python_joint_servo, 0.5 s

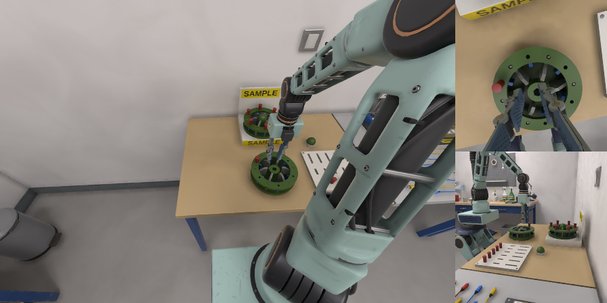R joints 37 18 29 120 -12 44 -1, 421 -81 929, 0 1 -100, -1 -100 -1, 28. Torso joints 330. Base. Camera -3 131 1462, 65 -4 -76, -6 -100 0
arm.servo_j([0.647, 0.321, 0.498, 2.099, -0.208, 0.769, -0.012])
arm.gripper.move(0.028)
torso.move(0.330)
base.move(0.000, 0.000, 0.000)

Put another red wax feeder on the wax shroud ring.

arm.servo_j([0.949, 0.345, 0.446, 2.050, -0.205, 0.789, -0.374])
